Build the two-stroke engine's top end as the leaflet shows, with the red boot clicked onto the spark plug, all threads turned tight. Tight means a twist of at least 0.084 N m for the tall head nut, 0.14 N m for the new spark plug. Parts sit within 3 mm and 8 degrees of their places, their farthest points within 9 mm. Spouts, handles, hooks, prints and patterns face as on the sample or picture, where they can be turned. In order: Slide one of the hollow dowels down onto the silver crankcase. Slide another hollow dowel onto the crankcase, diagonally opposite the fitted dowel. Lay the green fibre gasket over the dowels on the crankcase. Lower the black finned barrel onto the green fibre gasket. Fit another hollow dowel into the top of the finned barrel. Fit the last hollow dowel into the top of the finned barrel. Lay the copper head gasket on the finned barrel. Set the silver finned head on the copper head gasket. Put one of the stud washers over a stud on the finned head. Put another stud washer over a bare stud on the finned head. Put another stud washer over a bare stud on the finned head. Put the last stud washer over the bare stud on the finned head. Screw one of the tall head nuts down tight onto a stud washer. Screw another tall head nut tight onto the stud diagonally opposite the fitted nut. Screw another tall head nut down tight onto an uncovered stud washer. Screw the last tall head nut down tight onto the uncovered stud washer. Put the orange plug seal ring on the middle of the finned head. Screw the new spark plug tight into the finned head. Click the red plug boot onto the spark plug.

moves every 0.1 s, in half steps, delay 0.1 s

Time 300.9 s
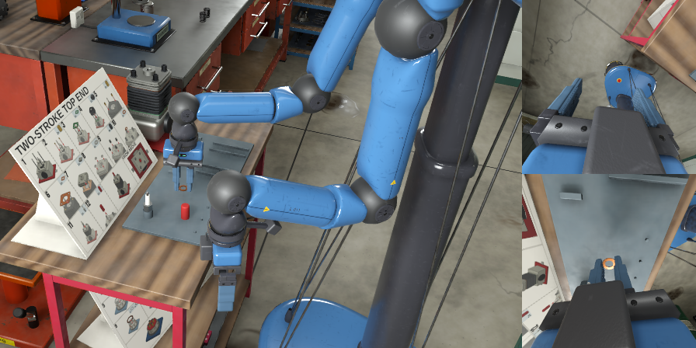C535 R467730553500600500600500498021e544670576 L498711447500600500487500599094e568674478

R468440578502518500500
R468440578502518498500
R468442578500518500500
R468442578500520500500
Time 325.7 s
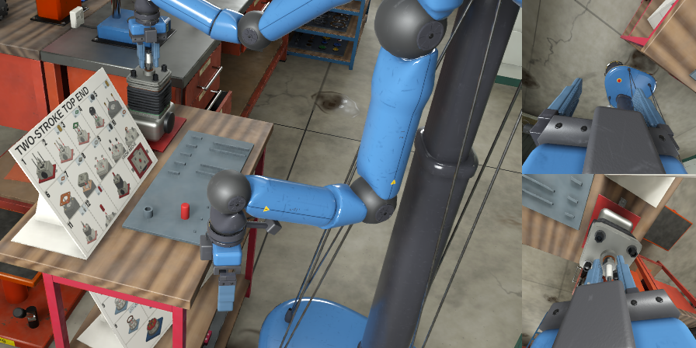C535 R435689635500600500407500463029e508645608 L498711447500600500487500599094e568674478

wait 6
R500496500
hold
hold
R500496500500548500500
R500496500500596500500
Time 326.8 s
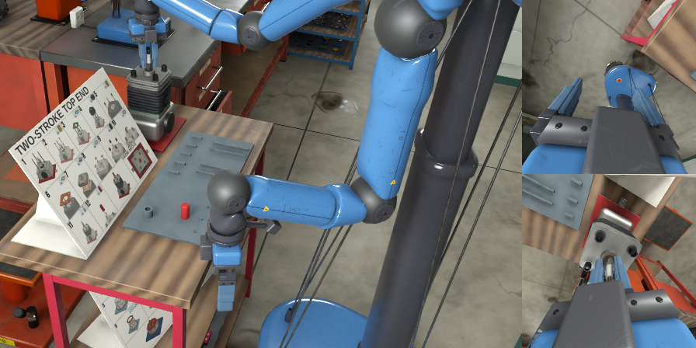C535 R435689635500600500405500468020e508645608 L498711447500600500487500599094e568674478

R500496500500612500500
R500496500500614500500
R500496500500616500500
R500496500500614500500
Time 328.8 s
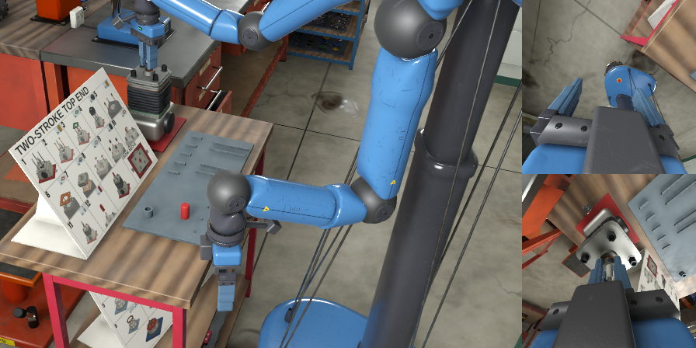C535 R435689635500600500564500423020e508645608 L498711447500600500487500599094e568674478

R500496500500616500500
R500496500500606500510
R502496500500566500509
R502496500500524500500
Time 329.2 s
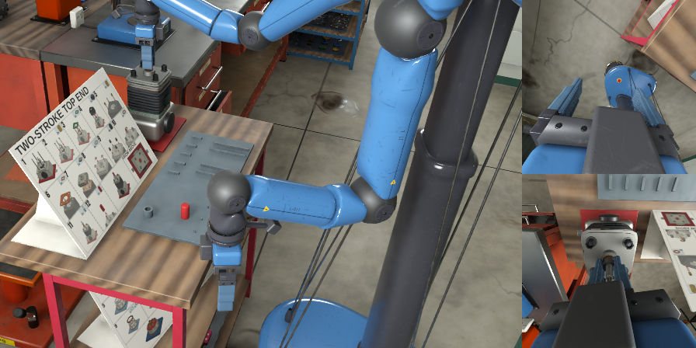C535 R435689635500600500490500401020e508645608 L498711447500600500487500599094e568674478

hold
hold
hold
R500502500500490500500
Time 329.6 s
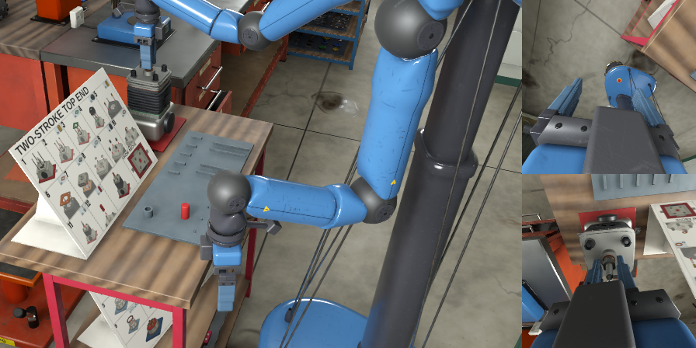C535 R435688635500600500485500401029e508645608 L498711447500600500487500599094e568674478

R500502500500450500500
R500500500500408500500
R500498500500390500500
R502498500500386500500
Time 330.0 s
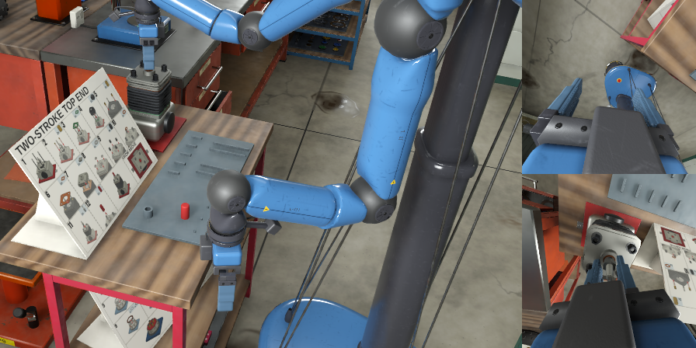C535 R434689635500600500532500405029e508645608 L498711447500600500487500599094e568674478

R502500500500386500500
R500500500500386500500
R500500500500384498500
R500500500500384498500
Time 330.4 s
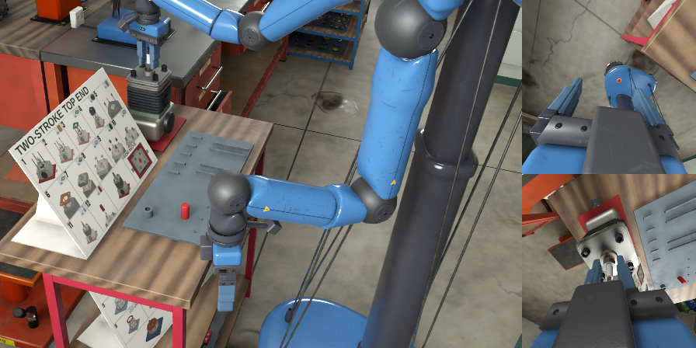C535 R435689635500600500593500463029e508645608 L498711447500600500487500599094e568674478

R500500500500386500500
R500498500500386500500
R502498500500386500500
R500498500498384500500
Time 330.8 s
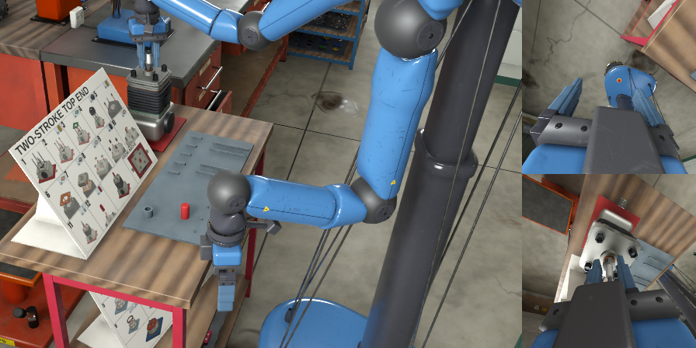C535 R435689635500600500588500547029e508645608 L498711447500600500487500599094e568674478

R500500500498384500500
R500500500500386500500
R500500500500386500500
R500498498500384500500
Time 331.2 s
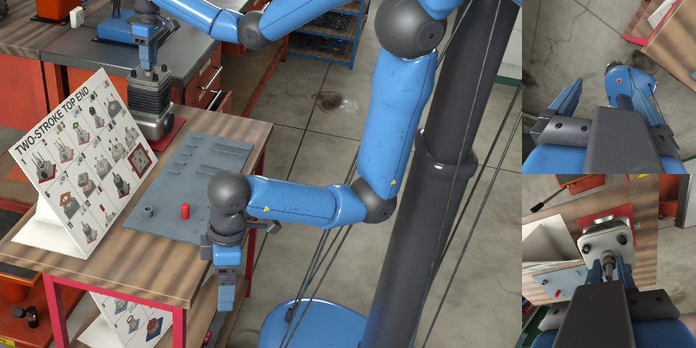C535 R435689635500600500521500598029e508645608 L498711447500600500487500599094e568674478

R500498500500384500500
R502498500500386500500
R500500500500386502500
R500500500500386502500
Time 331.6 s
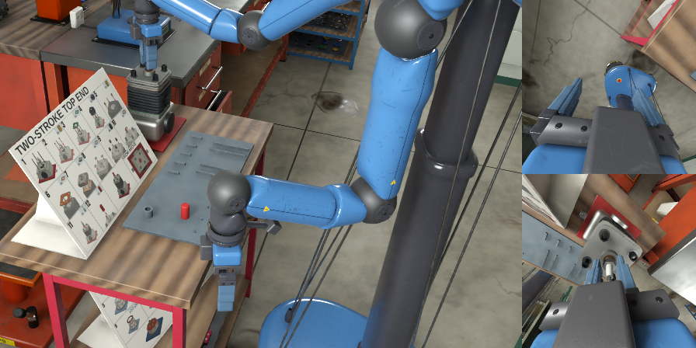C535 R435689635500600500438500579029e508644608 L498711447500600500487500599094e568674478

R500500500500386500500
R502500500500384500500
R500498500500384500500
R500498500500394500471
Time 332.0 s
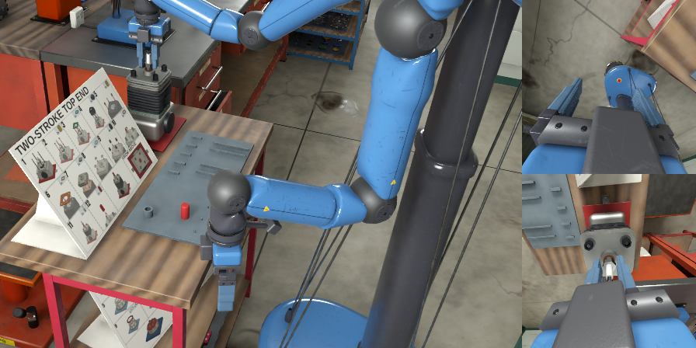C535 R435689635500600500400500503029e508645608 L498711447500600500487500599094e568674478

R500500500500434500500
hold
hold
hold
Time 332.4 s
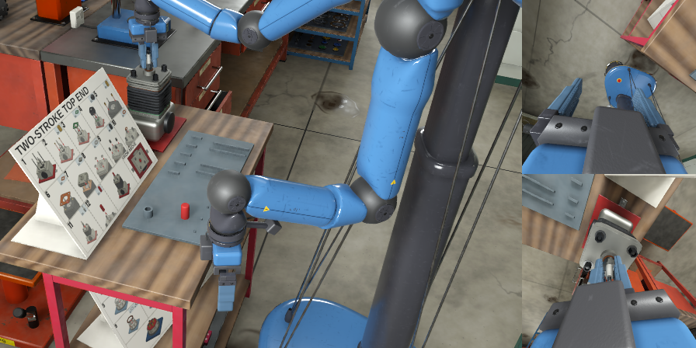C535 R435689635500600500407500463020e508645608 L498711447500600500487500599094e568674478

hold
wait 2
R500498500500548500500
R500498500500596500500
R500498500500612500500
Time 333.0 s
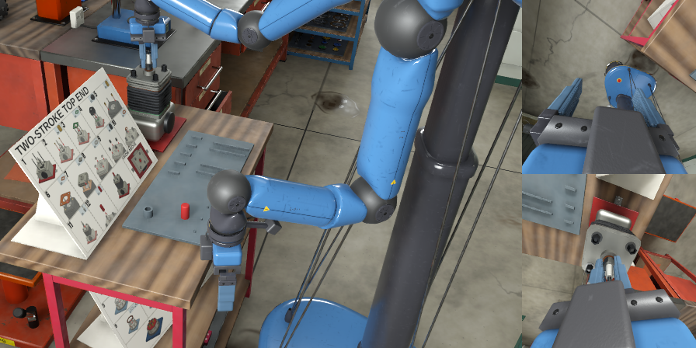C535 R435689635500600500401500488020e508645608 L498711447500600500487500599094e568674478

R500498500500614500500
R500498500500616500500
R500498500500616500500
R500498500500614500500
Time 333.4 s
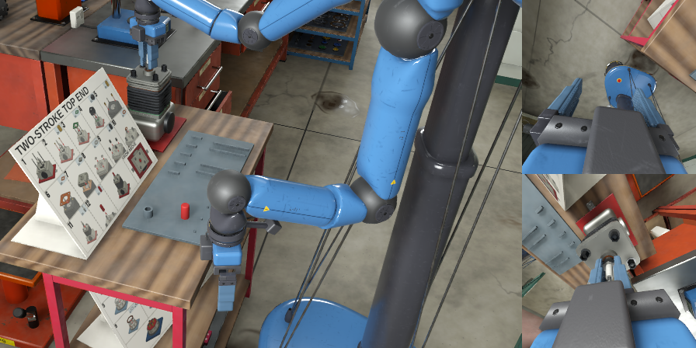C535 R435689635500600500427500568020e508645608 L498711447500600500487500599094e568674478

R500498500500614500500
R500498500500614500500
R500498500500614498500
R500498500500616498500
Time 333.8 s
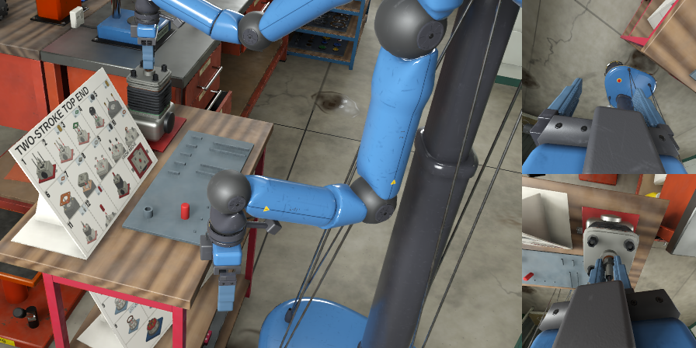C535 R435689635500600500504500600020e508645608 L498711447500600500487500599094e568674478

R500498500500616500500
R500498500500614500500
R500498500500614500500
R500498500500614500500
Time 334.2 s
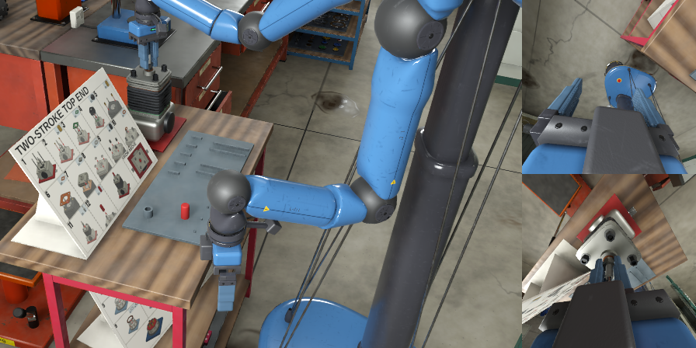C535 R435689635500600500579500561020e508645608 L498711447500600500487500599094e568674478

R500498500500616500500
R500498500500616500500
R500498500500614500500
R500498500500614500500
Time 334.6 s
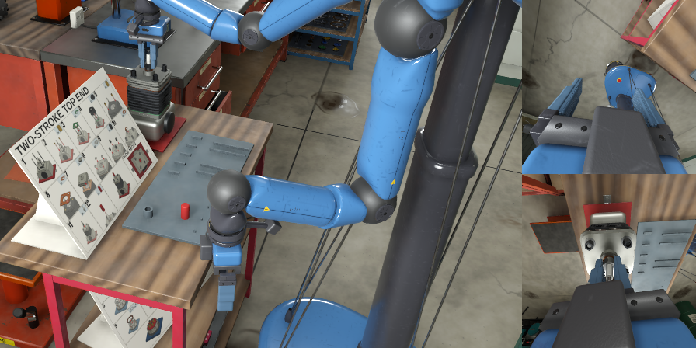C535 R435689635500600500598500478020e508645608 L498711447500600500487500599094e568674478

R500498500500616500500
R500498500500616500500
R500498500500614500500
R500498500500614500500
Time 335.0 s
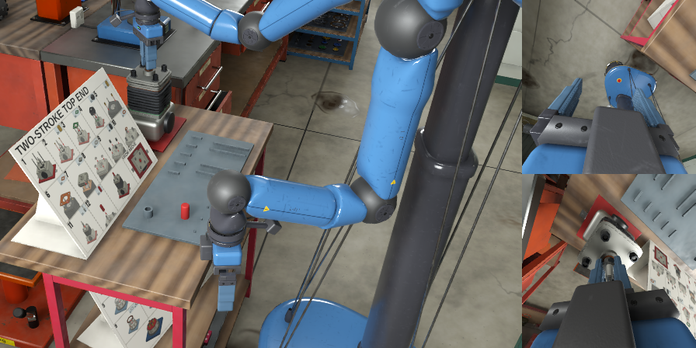C535 R435689635500600500546500411020e508645608 L498711447500600500487500599094e568674478

R500498500500606500510
R500498500500568500509
hold
hold
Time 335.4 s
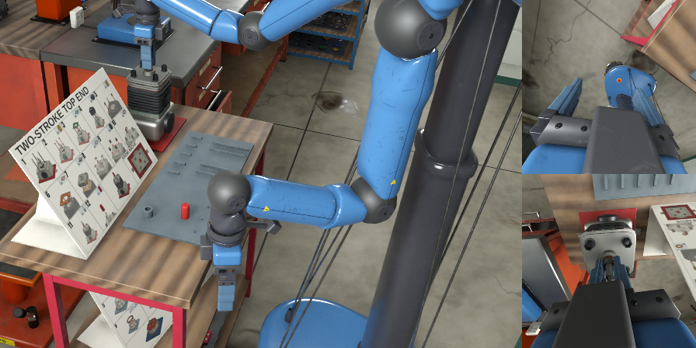C535 R435689635500600500485500401020e508645608 L498711447500600500487500599094e568674478

hold
hold
R502500500500492500500
R502500500498452500500
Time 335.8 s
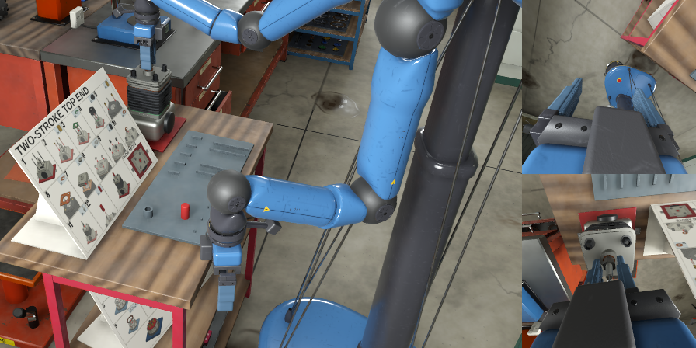C535 R434689635500600500486500401029e508645608 L498711447500600500487500599094e568674478

R502500500498410500500
R500500500500390500500
R500500500500386500500
R500500500500384500500
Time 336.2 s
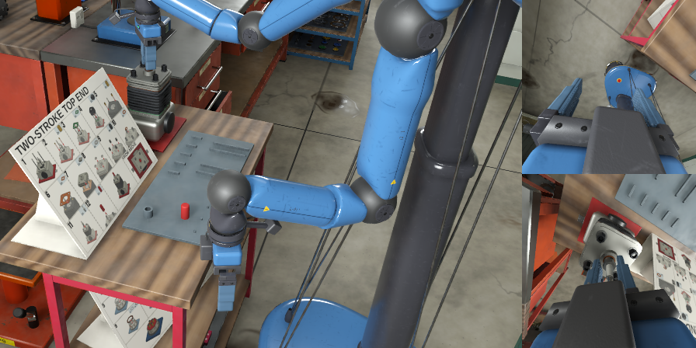C535 R435689635500600500551500414029e508645608 L498711447500600500487500599094e568674478

R500498500500384500500
R500498500500386500500
R500498500500386500500
R500500500500386500500
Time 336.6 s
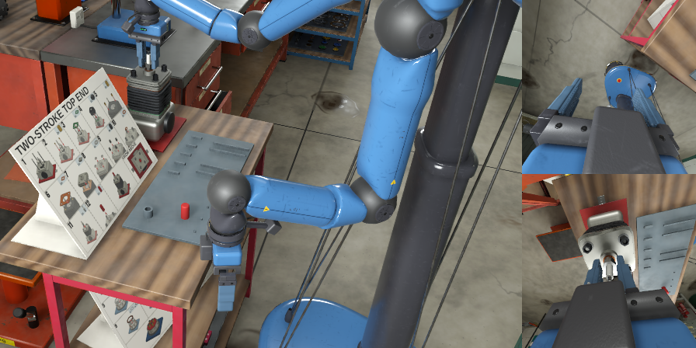C535 R435689635500600500599500484029e508645608 L498711447500600500487500599094e568674478

R500500500500386500500
R502500500500384500500
R502498500500384500500
R500498500500386500500
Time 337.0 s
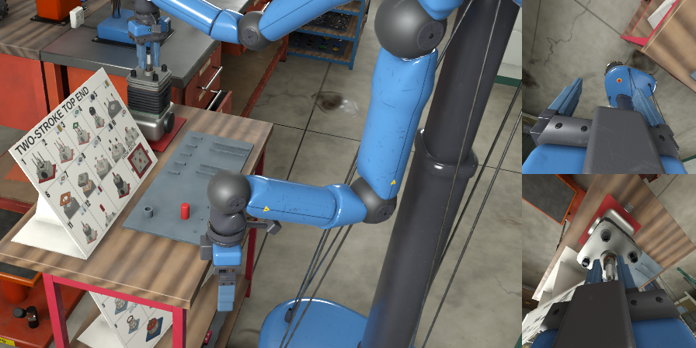C535 R435689635500600500576500565029e508645608 L498711447500600500487500599094e568674478

R500500500500386500500
R500500500500384500500
R500500500500386500500
R500500500500386500500
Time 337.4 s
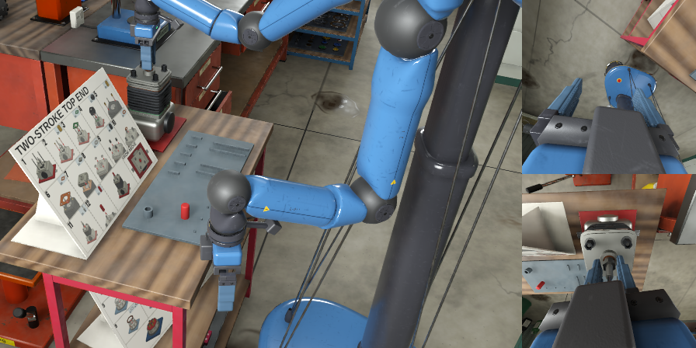C535 R435689635500600500499500600029e508645608 L498711447500600500487500599094e568674478

R502500500500384500500
R502498500500384500500
R500498500500386500500
R500500500500386500500
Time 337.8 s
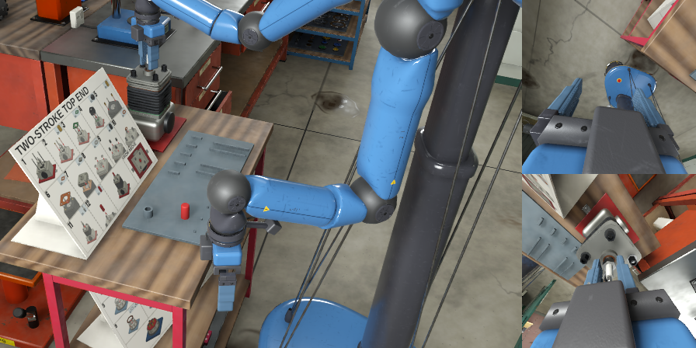C535 R435689635500600500422500563029e508645608 L498711447500600500487500599094e568674478

R500500500500386500500
R500500500500384500500
R500498500500392500471
R500498500500434500500
